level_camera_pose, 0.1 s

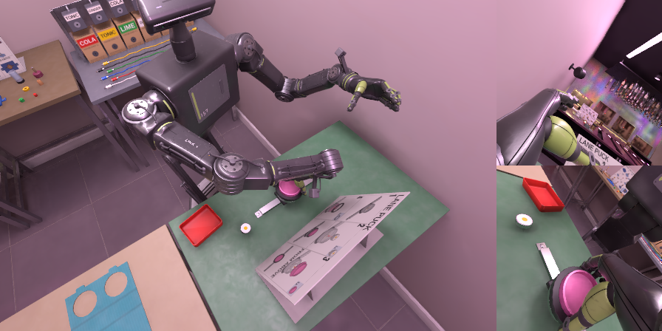R 101 802 423, 1 100 -1, -93 1 37, 96, tips 16 -11 123, 20 101 125, 4 102 125, -13 98 121, -28 92 108. L 329 519 536, -27 0 -96, -89 38 25, 96, tips 15 12 123, 21 -106 124, 4 -106 125, -13 -107 122, -28 -104 102. Base. Camera 870, -5 83 55, 100 6 0
R525700356501600499407501537096t500500500i500500500m500500500r500500500l500500500 L582630384473500404411538525096t500500500i500500500m500500500r500500500l500500500 B500500500

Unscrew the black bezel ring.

R526701355500600499407500537096t500498499i500501500m500501500r500501500l500501500
